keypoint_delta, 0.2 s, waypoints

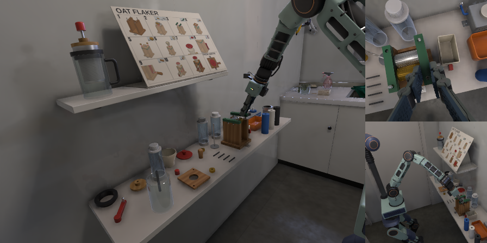R 293 304 929, -28 89 36, 72 -5 69, 17. Base. Camera 480, -4 33 94, 99 11 0

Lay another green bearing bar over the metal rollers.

R500505499506499506495500495
